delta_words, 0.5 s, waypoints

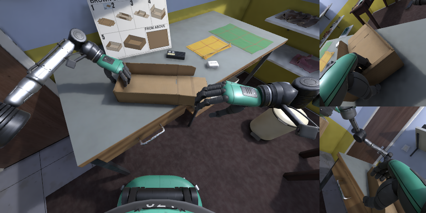R 147 316 199, -59 81 7, -80 -59 11, 55, tips 15 12 124, 21 81 125, 4 82 125, -13 82 121, -27 85 109. L -186 401 406, 7 100 -1, -99 7 14, 27, tips 15 -25 124, 21 -68 125, 4 -68 126, -12 -68 122, -27 -70 109. Base. Head 0 44. Camera 1217, 0 83 56, 100 0 0

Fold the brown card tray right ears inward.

R down 1 open 1t500500500i500499500m500500500r500499500 L up 18 open 5t500503500i500497500m500496500r500496500l500496500 B500500500
